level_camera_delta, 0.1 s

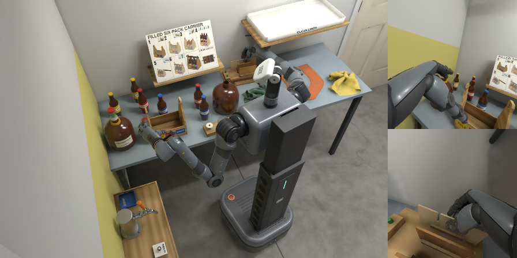R 282 1479 1863, -40 91 -9, -22 0 97, 11, tips 17 33 124, 25 60 125, 6 62 124, -13 40 67. L -275 1231 1032, 6 55 83, 89 34 -30, 96, tips 17 13 122, 29 -106 124, 6 -107 125, -18 -107 121. Base. Camera 1565, -4 77 63, 100 6 0

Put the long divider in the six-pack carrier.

R500512500500500500491t500504500i499494500m500495500r500500500 L500500500 B500500500
